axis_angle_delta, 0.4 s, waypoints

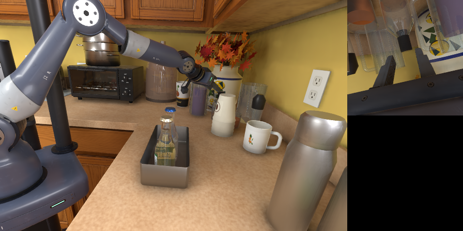R 180 740 1084, 6 86 -51, -100 7 0, 39. Camera 648 79 1226, -70 63 -34, 65 75 5

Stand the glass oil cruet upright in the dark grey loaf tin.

position: 0.5 6.3 -4.3
